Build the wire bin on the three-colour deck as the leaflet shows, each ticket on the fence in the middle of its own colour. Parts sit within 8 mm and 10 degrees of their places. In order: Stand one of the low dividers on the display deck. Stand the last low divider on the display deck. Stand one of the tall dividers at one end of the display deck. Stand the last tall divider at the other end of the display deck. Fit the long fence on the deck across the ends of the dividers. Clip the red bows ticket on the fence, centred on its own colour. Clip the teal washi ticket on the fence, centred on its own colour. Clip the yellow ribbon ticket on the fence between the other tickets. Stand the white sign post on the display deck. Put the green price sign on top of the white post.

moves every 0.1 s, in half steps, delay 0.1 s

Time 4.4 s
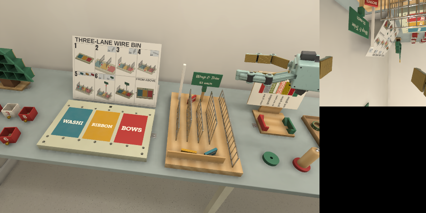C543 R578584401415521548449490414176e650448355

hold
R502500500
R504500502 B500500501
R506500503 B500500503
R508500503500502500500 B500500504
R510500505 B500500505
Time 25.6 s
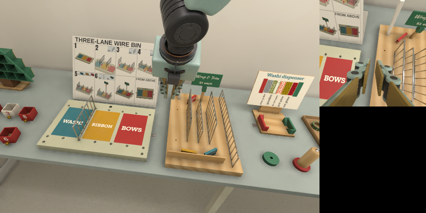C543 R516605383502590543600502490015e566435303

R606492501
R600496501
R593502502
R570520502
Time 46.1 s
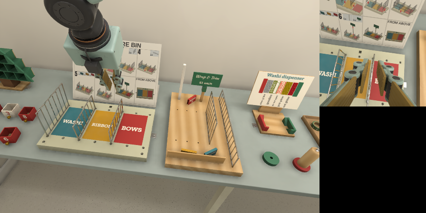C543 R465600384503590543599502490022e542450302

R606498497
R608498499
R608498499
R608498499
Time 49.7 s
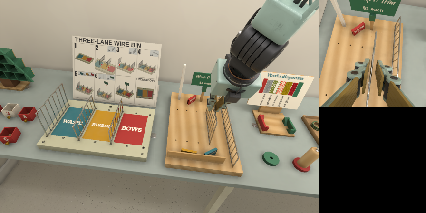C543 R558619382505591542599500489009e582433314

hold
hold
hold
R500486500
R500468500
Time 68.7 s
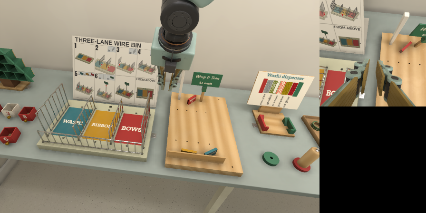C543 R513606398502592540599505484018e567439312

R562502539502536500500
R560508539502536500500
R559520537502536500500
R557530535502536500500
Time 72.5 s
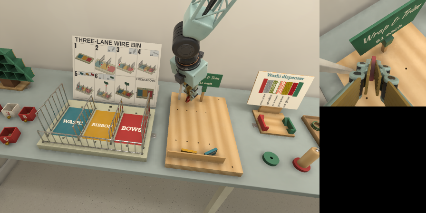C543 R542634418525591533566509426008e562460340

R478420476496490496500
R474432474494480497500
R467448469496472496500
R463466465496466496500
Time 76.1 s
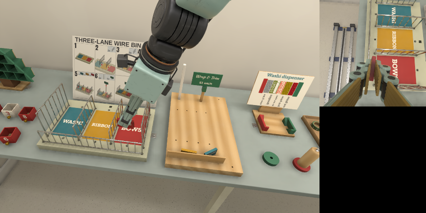C543 R476610350462592507518500598008e564435302

R491564491500488504500
R496548496
R500528500
hold
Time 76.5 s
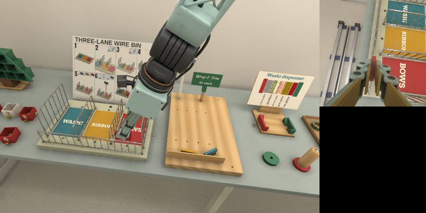C543 R474622348460591504511500599008e557443308

hold
hold
R500502500
R500506500
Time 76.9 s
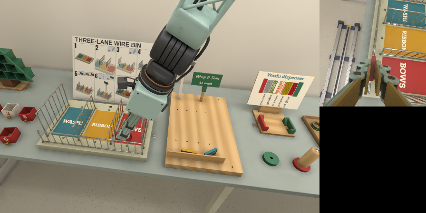C543 R474623348460591504511500599008e556443308

R500512502
R500520502
R500524500
R500526500
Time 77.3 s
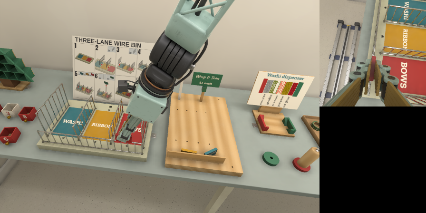C543 R474626349460591504511500599008e554445310

R502530500
R500538500
R500542498
R500540498
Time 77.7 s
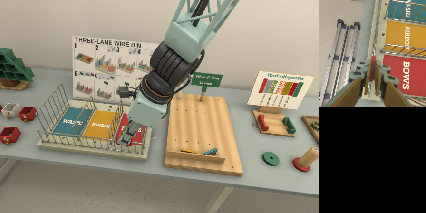C543 R474631349459591504511500599008e551448312

R500532500
R500530500
hold
hold
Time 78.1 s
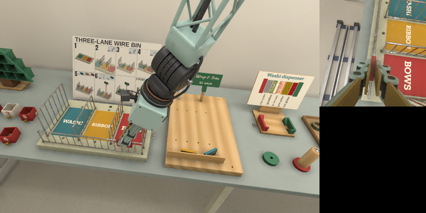C543 R474633349458591505511500599008e550450314

R500520498
R500510498
R500508498
hold
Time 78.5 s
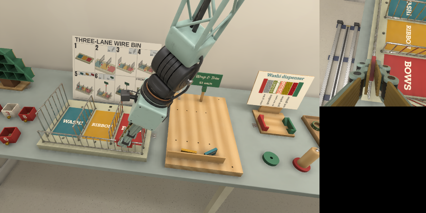C543 R474633349458591504511500599008e550450314

hold
R500508498502500496510
hold
hold
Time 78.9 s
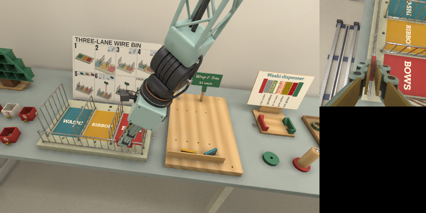C543 R474633349459591505511500599010e550450313

hold
R502500500
hold
hold
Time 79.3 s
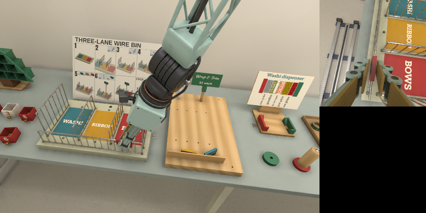C543 R474634349460591505511499599018e549450313

hold
R500490500
R500478498500498500500
R502458498500494500500
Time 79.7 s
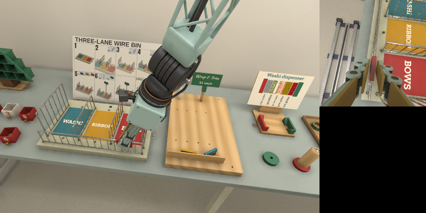C543 R474632349460591505511499599018e550450313

R504444498498494500497
R515428493498492498500
R525420488500490498500
R542436478500488498500
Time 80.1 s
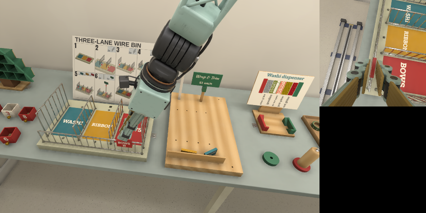C543 R477619348460592503505500600015e557442308

R562468471500486498500
R578494471500484496500
R592506478500482496500
R599514487498482496500
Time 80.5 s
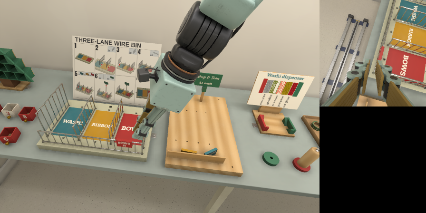C543 R491612342461592500495498600015e569434303

R602516497498482496500
R602516501497482494500
R603516505499482494500
R601516509499482494500
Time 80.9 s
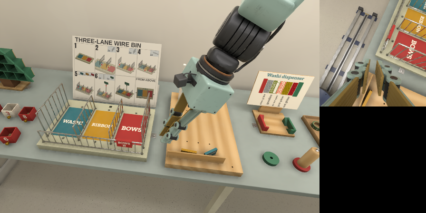C543 R513614342463593494481498598015e579431307

R601514511499482494500
R602516513499482492500
R602516513499482492500
R600522514499482492500
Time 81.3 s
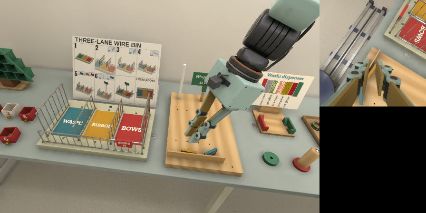C543 R535617345465593490468498595015e589430313

R600530514499484494500
R585542513501486494500
R567552508501486494500
R539552505499490494500
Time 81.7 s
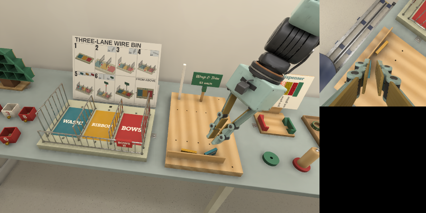C543 R554623348468594486457499590015e598432323

R516540503499496494500
R502522500
R500508498
R502502500502500498500
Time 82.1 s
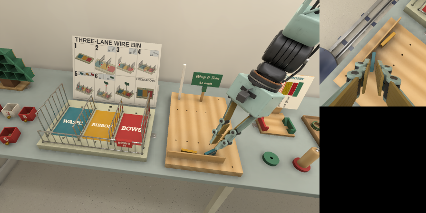C543 R557630348470594485454500589015e597437331

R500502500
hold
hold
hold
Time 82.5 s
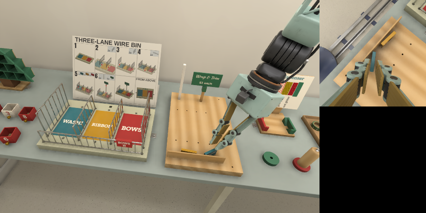C543 R557631348471595485454500589015e596437331

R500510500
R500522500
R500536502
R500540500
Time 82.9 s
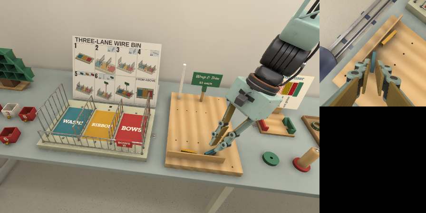C543 R557634348471595485454500589015e595439333

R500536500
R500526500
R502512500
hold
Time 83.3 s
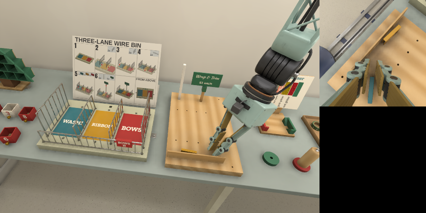C543 R557641348471595485454500589015e592445340

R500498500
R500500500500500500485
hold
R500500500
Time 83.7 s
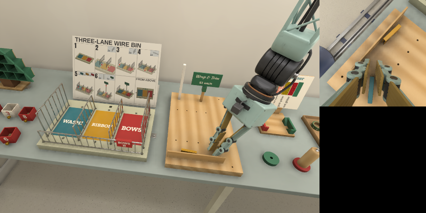C543 R558641348471595485454500589015e592445340

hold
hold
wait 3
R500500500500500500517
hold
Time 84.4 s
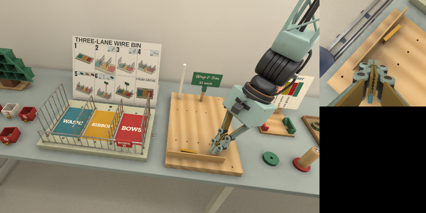C543 R558641348471595485454500589000e592445340

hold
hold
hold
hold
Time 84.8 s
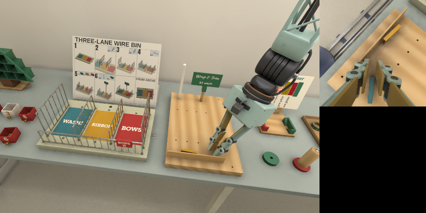C543 R558641348471595485454500589017e592445340

R504500504
R515500509500498502500
R527500514498496504500
R538500521496496504500
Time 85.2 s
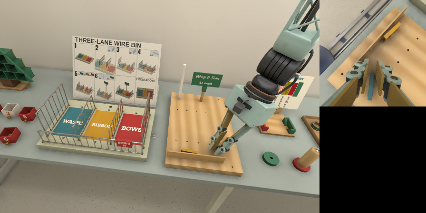C543 R560641349470594485453500588017e593445341

R538502523496496504500
R532502517498498504500
R519502510498498502500
R508500503
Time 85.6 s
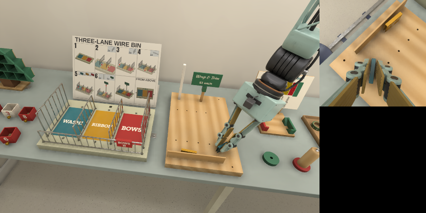C543 R567641354467593482451500587017e602447346

hold
hold
R500500500502500500483
hold
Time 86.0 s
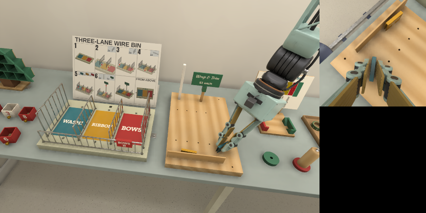C543 R567641354467593482451500587017e603447347

hold
hold
hold
hold
hold
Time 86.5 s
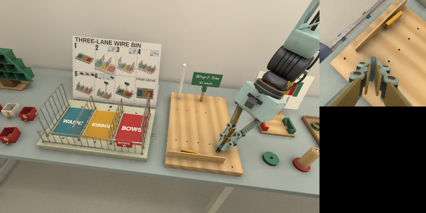C543 R567641354467593482451499587008e603447347

hold
R498488500
R494474499
R473458492500504500500
R449452488500506500500
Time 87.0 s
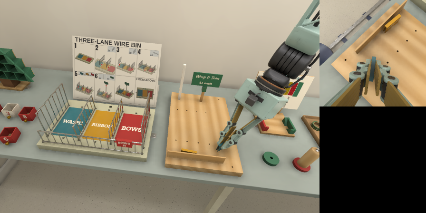C543 R566637354467593482451499587008e603445344

R424458480498508500500
R408468480498510500500
R400478478500510502500
R398484479500510504500
